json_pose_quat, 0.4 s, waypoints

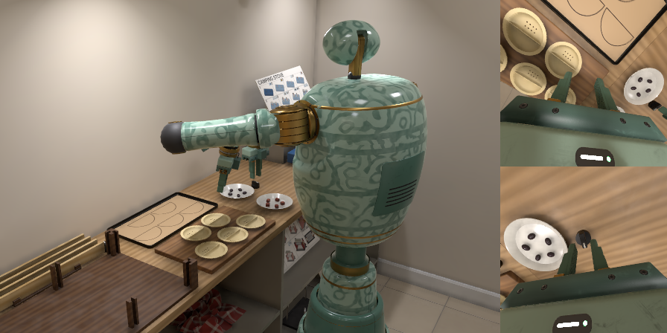R 556 -29 916, 0 0 -100, 18 -98 0, 26. L 391 238 993, 14 14 -98, 72 -69 0, 43. Base. Camera -979 1115 1706, 75 -55 -37, -59 -81 0
{"right": {"position": [0.556, -0.029, 0.916], "rotation": [0.000, 0.996, 0.093, -0.001], "gripper": 0.026}, "left": {"position": [0.391, 0.238, 0.993], "rotation": [0.037, -0.915, -0.390, -0.092], "gripper": 0.043}, "base": [0.000, 0.000, 0.000]}

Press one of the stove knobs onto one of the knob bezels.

{"right": {"position": [0.556, -0.030, 0.909], "rotation": [0.001, 0.996, 0.086, 0.000]}, "left": {"position": [0.414, 0.366, 0.994], "rotation": [0.087, -0.809, -0.569, -0.122]}}
